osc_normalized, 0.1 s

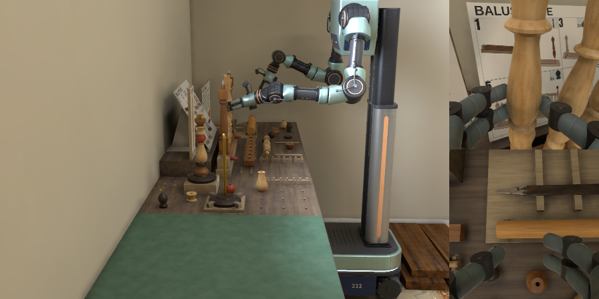R 482 -268 211, 42 1 -91, 3 -100 0, 38, tips 0 -28 145, 12 27 146, -12 27 146. L 622 310 262, 89 -33 -31, -35 -94 0, 25, tips 0 22 145, 12 -22 146, -12 -20 146. Base. Camera 474 2559 681, 7 -96 -26, -100 -7 -1

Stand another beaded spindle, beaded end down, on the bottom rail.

[0.000, 0.000, 0.000, 0.000, 0.000, 0.000, 0.39, 0.000, 0.000, 0.000, 0.000, 0.000, 0.000, 0.000, 0.000, 0.000, -0.001, -0.003, -0.012, 0.000, 0.000, 0.000, 0.83, 0.000, 0.000, 0.000, 0.000, 0.000, 0.000, 0.000, 0.000, 0.000, 0.000, 0.000, 0.000]
